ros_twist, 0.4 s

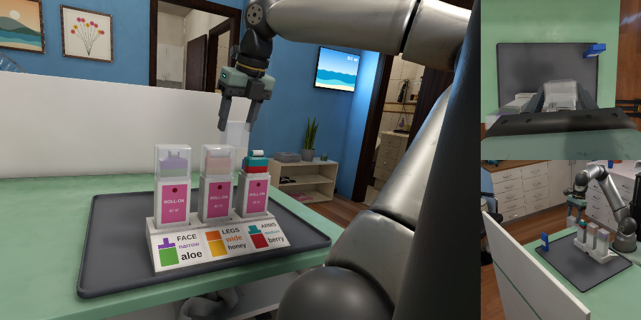R 419 -143 223, 31 -3 -95, -12 -99 0, 60. Base. Camera -59 220 277, 76 -61 -22, -61 -79 9

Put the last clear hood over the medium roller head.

twist: {linear: {x: -0.178, y: 0.004, z: 0.068}, angular: {x: 0.00, y: 0.01, z: -0.20}}
gripper: {position: 0.057}
cmd_vel: {linear: {x: 0.000, y: 0.000}, angular: {z: 0.000}}
